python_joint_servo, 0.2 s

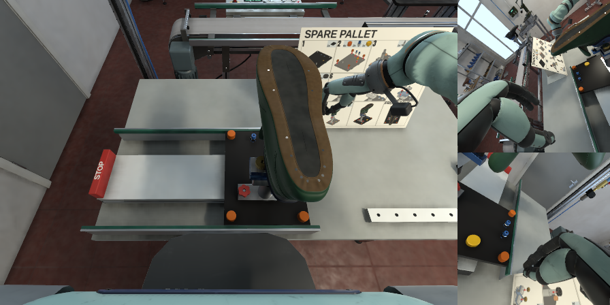R joints 43 75 -33 112 114 -71 -1, 462 -246 191, 0 0 -100, 50 87 0, 0, tips 12 37 104, 18 45 105, 3 41 105. L joints 91 81 -41 94 152 -107 19, 458 250 481, 0 0 -100, -50 87 0, 46, tips 13 -10 105, 20 -68 106, 5 -69 105. Torso joints 256. Base. Head 0 54. Camera 123 0 585, 49 0 -87, 0 -100 0
right.servo_j([0.751, 1.304, -0.579, 1.954, 1.982, -1.234, -0.022])
right.gripper.move(0.000)
right.move_thumb(0.012, 0.037, 0.104)
right.move_index(0.018, 0.045, 0.105)
right.move_middle(0.003, 0.041, 0.105)
left.servo_j([1.590, 1.412, -0.722, 1.638, 2.662, -1.863, 0.338])
left.gripper.move(0.046)
left.move_thumb(0.013, -0.010, 0.105)
left.move_index(0.020, -0.068, 0.106)
left.move_middle(0.005, -0.069, 0.105)
torso.move(0.256)
base.move(0.000, 0.000, 0.000)
head.move(0.001, 0.948)

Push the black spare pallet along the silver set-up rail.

right.servo_j([0.746, 1.297, -0.582, 1.948, 1.979, -1.233, -0.027])
right.move_thumb(0.012, 0.040, 0.102)
right.move_index(0.018, 0.043, 0.105)
right.move_middle(0.003, 0.040, 0.104)
left.servo_j([1.581, 1.410, -0.723, 1.640, 2.657, -1.858, 0.333])
left.move_index(0.020, -0.069, 0.106)
torso.move(0.257)
